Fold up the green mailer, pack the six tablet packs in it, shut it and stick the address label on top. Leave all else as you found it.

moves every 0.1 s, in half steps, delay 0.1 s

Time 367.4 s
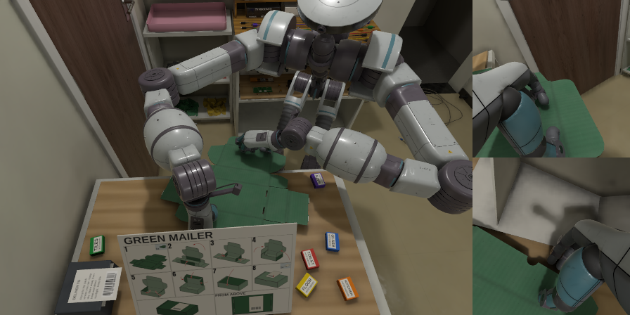C553 R486692335510588546482547414050t521522653i530594654m506593654e439647437 L522705419495596527599509487027t524475634i525409635m508446593e651652344

R505500522
R505500522
R504500520
R506500513 L500490500
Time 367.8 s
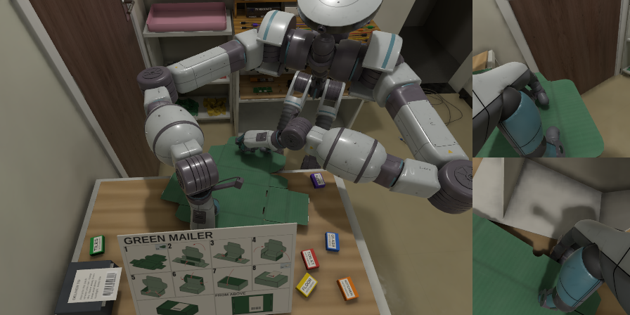C553 R487692339510588546481547414050t521522653i530594654m506593654e437648440 L522705419495596527599509487027t524475634i525409635m508446593e651652344

L500478500
L500462500
L499450496499498498500
L498436478496494498500
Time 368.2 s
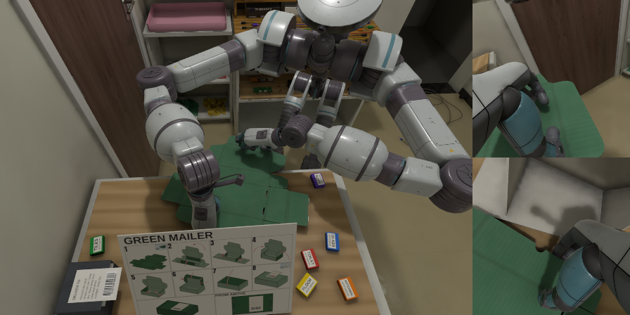C553 R488692340510588546481547414050t521522653i530594654m506593654e437648440 L522700419495596527599509487027t524475634i525409635m508446593e651648344

L497432456492490496500e511438501
L498452422489488496500e522444505
L496478397488488495500
L494498383489486493500
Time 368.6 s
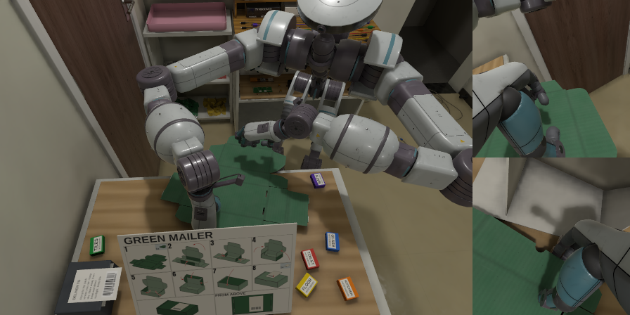C553 R488692341510588546482547414050t521522653i530594654m506593654e437648440 L521689408495598520600506494027t524475634i525409635m508446593e655638344

L495500380488486495500e522488505
L494500383488486495500e521488503
R498498501 L496500384488488495500e511486504
L496500384488488495500e510488502
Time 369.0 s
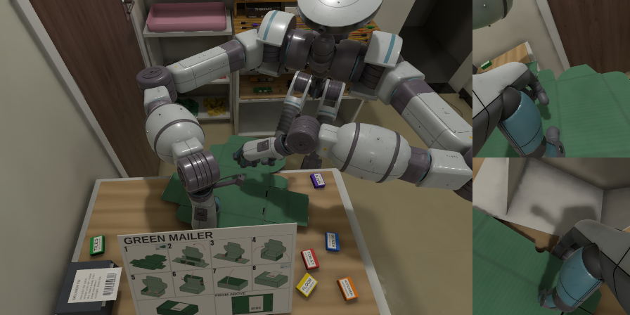C553 R488692340510588546481547414050t521522653i530594654m506593654e437648440 L520689384497599513600502503027t524475634i525409635m508446593e659636345

L495506387486488496500e504490502
L495528419490490498500e500506500
L497550453493494498500e499520498
L500552484e499524498
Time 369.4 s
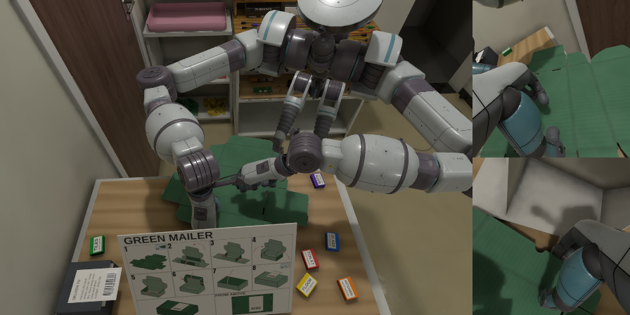C553 R488692340510588546481547414050t521522653i530594654m506593654e437648440 L519692364499600507600500510027t524475634i525409635m508446593e659637345

L499536496e502516499
R501500502 L498522501
R501500504 L500522503
R501500504 L501524502
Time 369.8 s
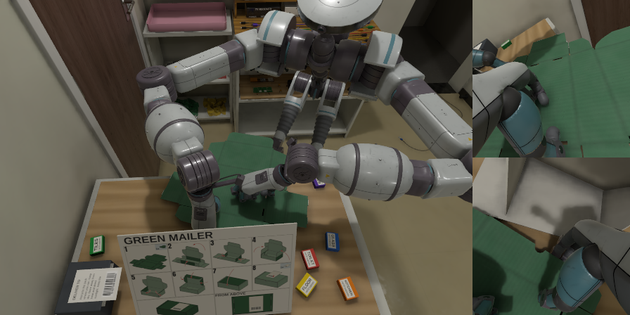C553 R488692341510588546481547414051t521522653i530594655m506593654e437648440 L519699363499600505599500510027t524475634i525409634m508446593e659640345

R501498504i500498500 L501526502
L501524502i500499502
Ri500496500
R500500500i500495500
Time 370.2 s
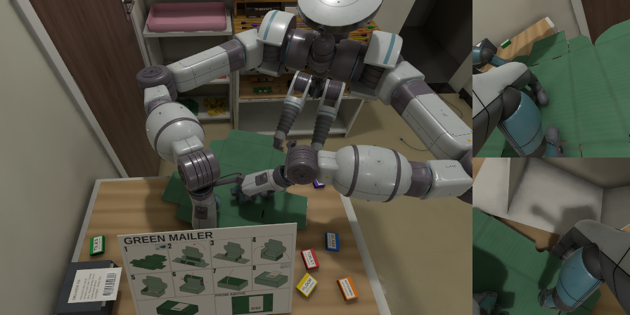C553 R488692341510588546481547414052t521522653i530596655m506594654e436648441 L519700363499600505599501511027t524475633i525409633m508446593e659641345

Li499499503
Ri501494500
Ri501494499
Ri501494499 Li499498503
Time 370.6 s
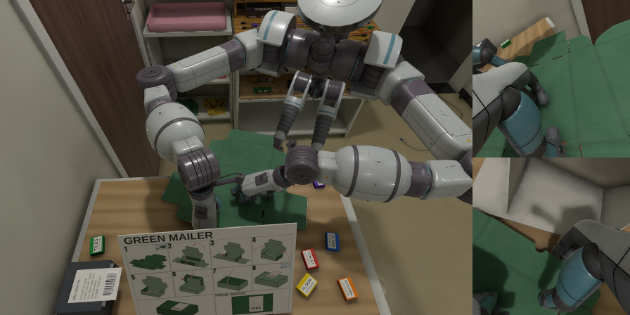C553 R488692341510588546481547414051t521522653i530595655m506593654e436648441 L519701363498600505599501511026t524474633i525410634m508446593e659641345

Ri500494499 Li499498504
hold
Ri500494499 Lt500501501i499497504
hold
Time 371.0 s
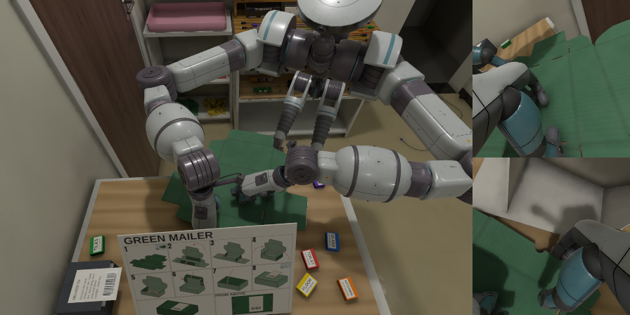C553 R488692342510588546481547414051t521522653i530594655m506593654e436648441 L519701363498600505599501511026t524475633i525410635m508446593e660641345

R500494500 L503520503
R501488502496500501500 L503524503i499496503
R502482506493500501500i499495500 L504526502
R503478513491500502500 Li499495504
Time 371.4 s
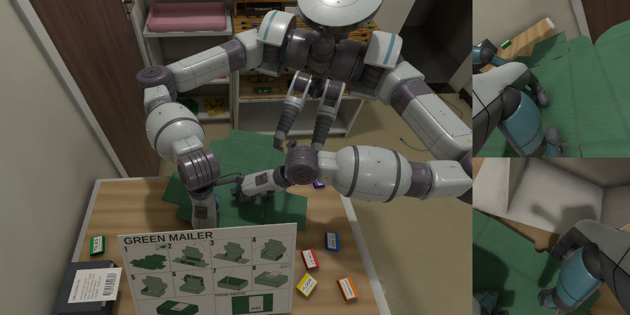C553 R488691342510589545481546413050t521522653i530592654m506593654e436648442 L519701363498600505599502511026t524475633i525410635m508446593e660641345

R504476517491498502500 L501526502
R505476522490498500500 Li499495504
R505476525490500500500 Lt499501502
R505478532488500502500e479488538 Li498494504
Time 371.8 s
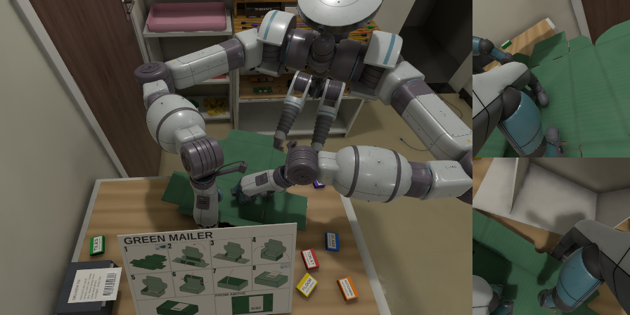C553 R489687345509592539481540411051t521522653i529593655m506594655e433647447 L519701363498600505599502511026t524475633i525410634m508446593e660641345

R506482536490500503500
R507488541491500502500i501495499m500498500
R509496542490500500500 Li498493504
R509504542490500500500
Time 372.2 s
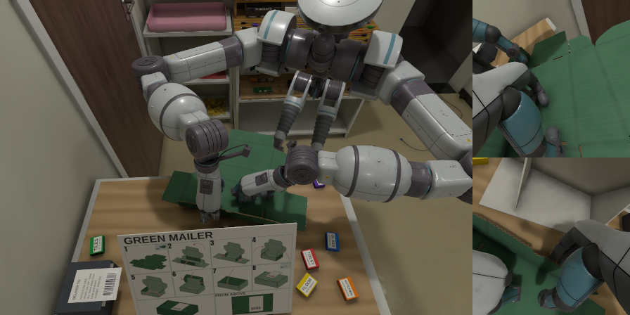C553 R491684353507594533480533408051t521522653i530594655m506595655e429646455 L519701363498600505599502511026t524474633i525410635m508446593e660641345

R507510541493500501500i500494499m500497499
R506518536496500501500 Lt500502502
R504522530497500500500m500496499
R505526525 Li498493505
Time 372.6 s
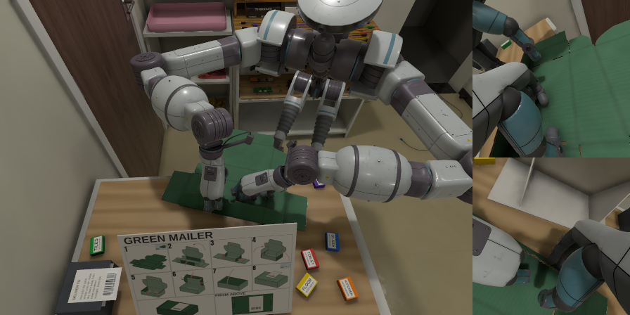C553 R492686360506596526479527406050t521522653i530591654m506595655e426648462 L519701363498600505599502510026t524474633i525410635m508446593e660641345

R500516513500500500500e494500515 Li498492505
R497506497496500501500m500494499e496496508 Lt500503502
R493496479491500502500m500493499e500496500
R491490464487500503500m500494499e502500493
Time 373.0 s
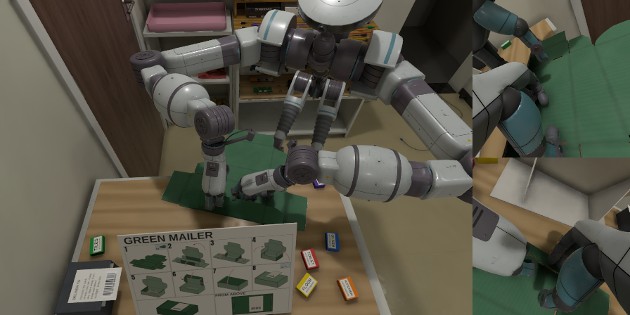C553 R492686361505597522479523405049t521522653i530591654m506594654e425647464 L519701363498600504599502510026t524474633i525409635m508446593e660641345

R489488452484500503500i500499500e502500493
R489494449483500504500m500499500 Lt500503501
R483486460480494504500i499500500m500502500 L501528502i498491504
R469464481477484503500i499501500m500503501 Lt500504501
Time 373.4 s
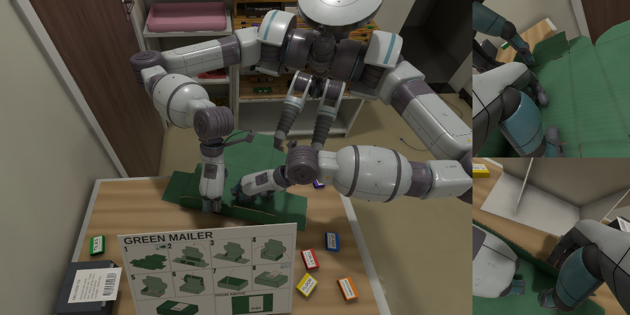C553 R491683352502599511479511403047t521522653i530590654m506590654e426647462 L519700363498600505599502510026t524474633i525410635m508446593e660641345

R463454499480480504500
R474468503488486502500i500502501
Ri501502501m500501500
Ri501502500 Lt501503502i498490505
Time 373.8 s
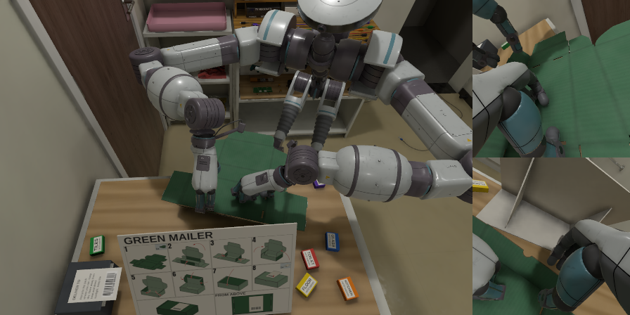C553 R485676351500600500489500401049t521522653i529592655m506593655e423647469 L519701363497600505599502511027t524475633i525409635m508446593e660642345

hold
hold
hold
R496504495
R495506494
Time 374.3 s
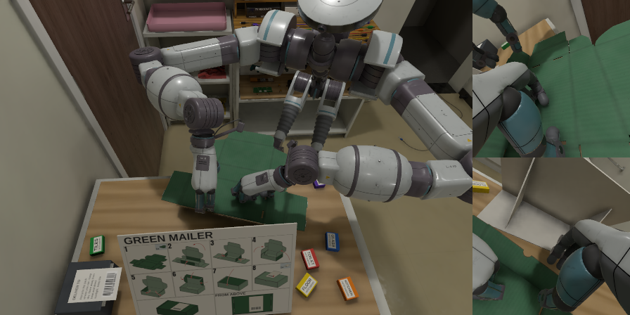C553 R485676351500600500489500401050t521522653i530593654m506593655e423647469 L519701363497600505599502510027t524475633i525409635m508446593e660641345

hold
hold
hold
R501508489504502499500 L500506500i498489505
R505512481509504498500 L501486502502502496500
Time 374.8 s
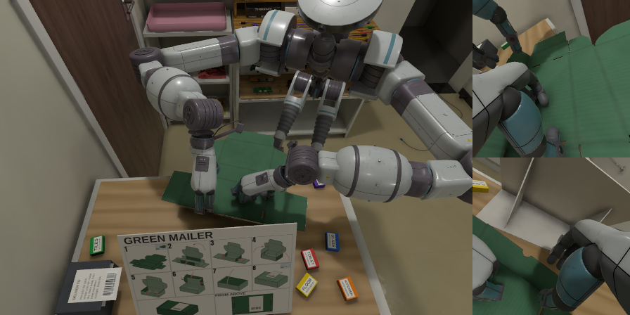C553 R485677350500600500489500401050t521522653i530593654m506593655e424647468 L519700363498600505599502510027t524475633i525409635m508446593e660641345

R508516475512506498500 L500484503497512497500t500501500i498490503
R508514478512506498500 L501492507496522498500t500498499i500497500e492490499
R506514482512506498500 L502496512494528499500i501507497e492494499
R507516484512506498500 L502498512497528500500i502509496e492500499
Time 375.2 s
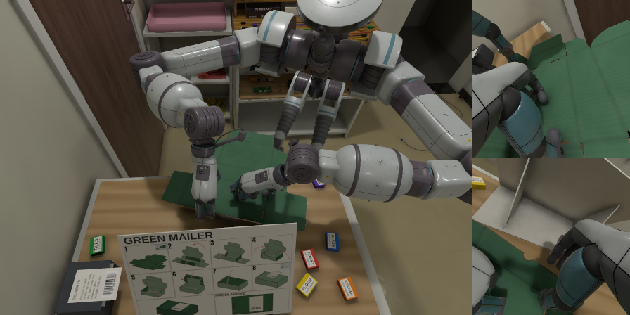C553 R486680346502600508485508401050t521522653i530593654m506593655e426647461 L519698364499600503600501500033t525476634i523399639m508446593e659640345

R505520488512506498500 L500498510497528500500i501508497e493504498
R506524492512506498500e509496477 L501504507497526500500t500500499
R502524499512506498500 L501514504497518500500
R503522503512506498500 L501526502
